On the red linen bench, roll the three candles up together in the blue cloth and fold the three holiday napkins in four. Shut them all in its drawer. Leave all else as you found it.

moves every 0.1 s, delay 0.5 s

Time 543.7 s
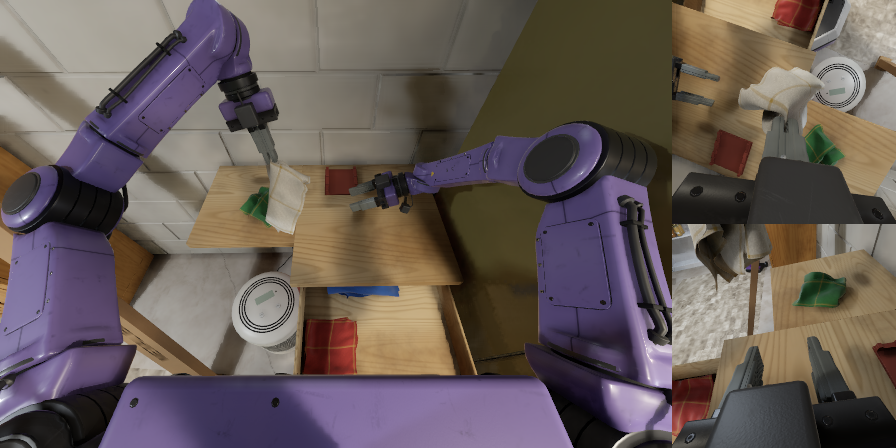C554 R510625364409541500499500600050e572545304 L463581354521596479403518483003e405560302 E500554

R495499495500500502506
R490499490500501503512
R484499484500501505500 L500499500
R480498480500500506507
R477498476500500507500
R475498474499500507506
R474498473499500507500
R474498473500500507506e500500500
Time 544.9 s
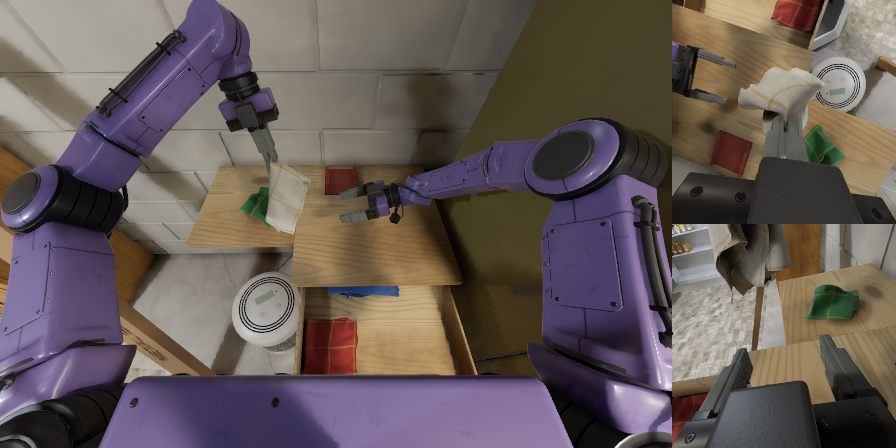C554 R501625355405533500500500600075e574544304 L463581354521596479403518483003e405559302 E500554

R492498491
hold
hold
R500500500
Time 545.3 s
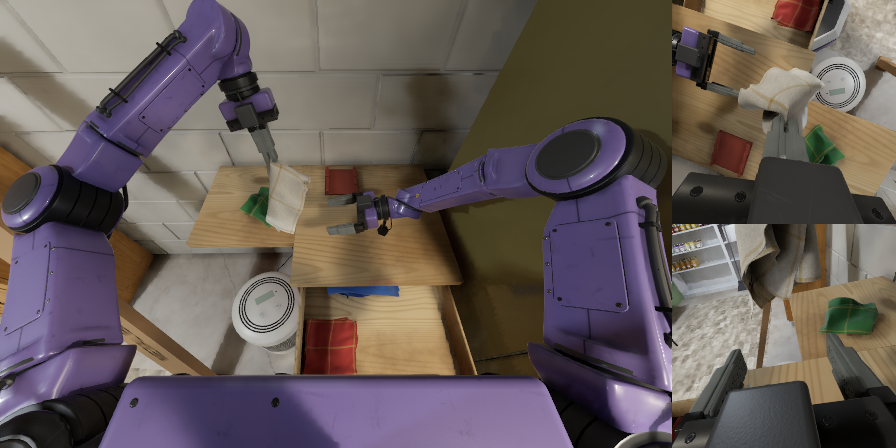C554 R491624345403524500500500600088e574544304 L463581354521596479403518483003e405560302 E500554

L500500500
hold
R498500499498500501489
R495499498496500502500
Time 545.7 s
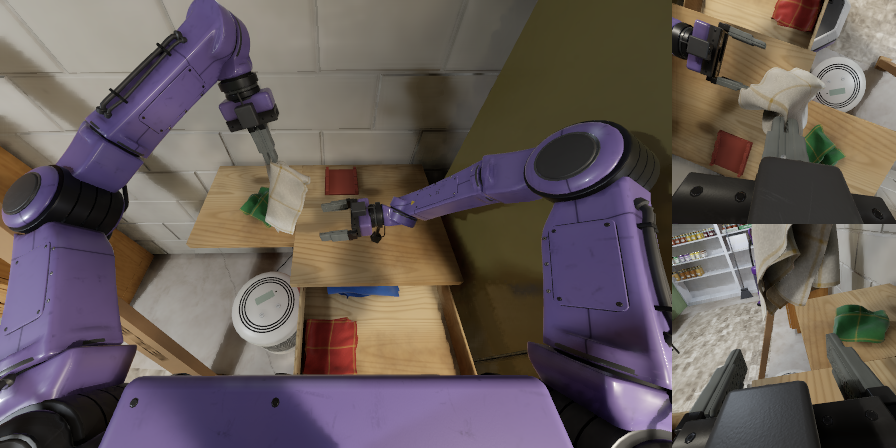C554 R489624342402521500500500600088e574545304 L463582354521596479403518483003e405560302 E500554

R492499496493500504489
R489498495491500505500
R486498493489500507489
R484498493487499508500
R483498492486499508489
